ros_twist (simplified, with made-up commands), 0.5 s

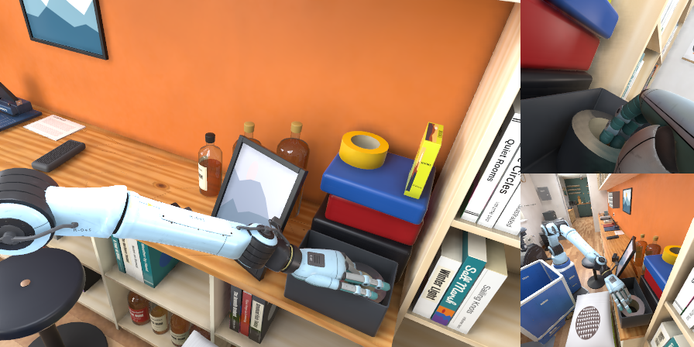R 193 -920 72, 2 -46 -89, -44 -80 41, 38, tips 18 31 148, 25 87 149, 5 87 149, -21 172 116, -45 144 104. Camera -276 -507 784, 77 -30 -57, -32 -94 7

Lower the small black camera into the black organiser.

twist: {linear: {x: 0.005, y: 0.014, z: 0.206}, angular: {x: 0.06, y: 0.02, z: -0.08}}
gripper: {position: 0.038}
thumb: {thumb_x: 0.000, thumb_y: 0.000, thumb_z: 0.000}
index: {index_x: 0.000, index_y: 0.000, index_z: 0.000}
middle: {middle_x: 0.000, middle_y: 0.000, middle_z: 0.000}
ring: {ring_x: 0.000, ring_y: 0.000, ring_z: 0.000}
little: {little_x: 0.000, little_y: 0.006, little_z: -0.006}
